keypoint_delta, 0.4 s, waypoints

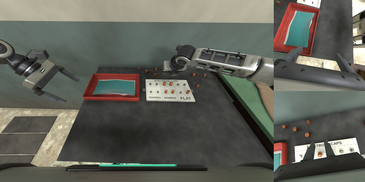R 189 379 441, -2 86 51, 100 0 3, 30. L -296 314 253, 57 82 -3, -6 0 -100, 109. Base. Head 0 52. Camera 459, 0 79 61, 100 0 0

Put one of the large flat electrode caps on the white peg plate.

R450509546493499500502499503 L500500500 B500500500 E495495
